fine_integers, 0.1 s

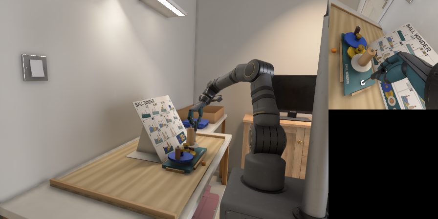R 383 -247 157, -3 9 -100, 76 65 4, 10, tips 13 28 105, 20 50 106, 4 51 105. Base. Camera 82 794 391, 41 -90 -15, -91 -42 1
38305,-24713,15681,-12876,-27934,-1055,959,1294,2843,10462,1976,5003,10564,449,5120,10473,0,0,0

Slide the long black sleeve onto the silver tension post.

38316,-24717,15691,-12878,-27939,-1056,0,1580,4257,9963,1859,4057,10262,449,4756,10343,0,5,0
